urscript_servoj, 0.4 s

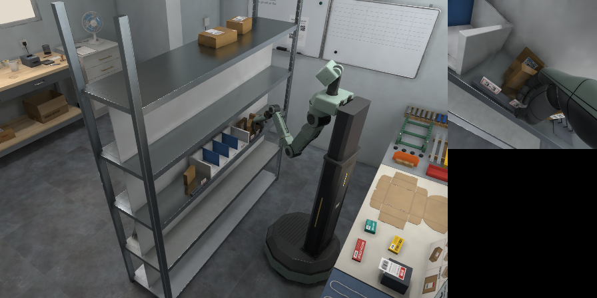R joints 18 20 111 14 -97 -24, 634 -118 38, 1 -7 -100, 98 19 0, 17, tips 19 38 149, 31 74 150, 8 75 150, -13 49 80. Torso joints 577. Base. Camera -730 1636 1440, 57 -57 -58, -70 -71 1
servoj([0.3212, 0.3576, 1.9403, 0.2480, -1.6927, -0.4232])
rq_move(216)
set_thumb([0.019, 0.038, 0.149])
set_index([0.031, 0.074, 0.150])
set_middle([0.008, 0.075, 0.150])
set_ring([-0.013, 0.049, 0.080])
set_torso([0.577])
set_base([0.000, 0.000, 0.0000])

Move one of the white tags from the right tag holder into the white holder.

servoj([0.3204, 0.3539, 1.9370, 0.2481, -1.6821, -0.4249])
rq_move(237)
set_thumb([0.019, 0.043, 0.149])
set_index([0.031, 0.070, 0.150])
set_middle([0.008, 0.069, 0.150])
set_base([0.000, 0.000, 0.0001])
